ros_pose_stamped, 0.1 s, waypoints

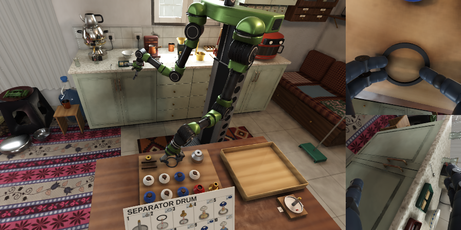R 445 -649 151, 50 -60 -62, 40 -47 79, 126, tips 0 -75 146, 12 74 147, -12 74 147. L 541 312 13, -2 1 -100, 99 -16 -2, 44, tips 0 31 129, 12 -30 131, -12 -30 131. Base. Camera 904 835 902, -42 -65 -64, -86 51 6
right_pose: {position: {x: 0.4448, y: -0.6488, z: 0.1508}, orientation: {x: 0.844, y: 0.310, z: 0.148, w: 0.411}}
right_gripper: {position: 0.1261}
right_thumb: {thumb_x: 0.0000, thumb_y: -0.0749, thumb_z: 0.1456}
right_index: {index_x: 0.0115, index_y: 0.0737, index_z: 0.1467}
right_middle: {middle_x: -0.0115, middle_y: 0.0737, middle_z: 0.1467}
left_pose: {position: {x: 0.5407, y: 0.3124, z: 0.0130}, orientation: {x: -0.760, y: -0.650, z: 0.003, w: 0.008}}
left_gripper: {position: 0.0440}
left_thumb: {thumb_x: 0.0000, thumb_y: 0.0311, thumb_z: 0.1290}
left_index: {index_x: 0.0115, index_y: -0.0300, index_z: 0.1307}
left_middle: {middle_x: -0.0115, middle_y: -0.0300, middle_z: 0.1307}
base: {forward: 0.0000, left: 0.0000, turn_left: 0.000}

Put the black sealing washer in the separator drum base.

right_pose: {position: {x: 0.4448, y: -0.6487, z: 0.1508}, orientation: {x: 0.844, y: 0.311, z: 0.148, w: 0.411}}
right_index: {index_x: 0.0115, index_y: 0.0736, index_z: 0.1468}
right_middle: {middle_x: -0.0115, middle_y: 0.0736, middle_z: 0.1468}
left_pose: {position: {x: 0.5401, y: 0.3125, z: 0.0167}, orientation: {x: -0.760, y: -0.650, z: 0.003, w: 0.008}}
left_gripper: {position: 0.0537}
left_thumb: {thumb_x: 0.0000, thumb_y: 0.0401, thumb_z: 0.1390}
left_index: {index_x: 0.0115, index_y: -0.0390, index_z: 0.1397}
left_middle: {middle_x: -0.0115, middle_y: -0.0390, middle_z: 0.1397}
base: {forward: -0.0001, left: 0.0002, turn_left: -0.001}
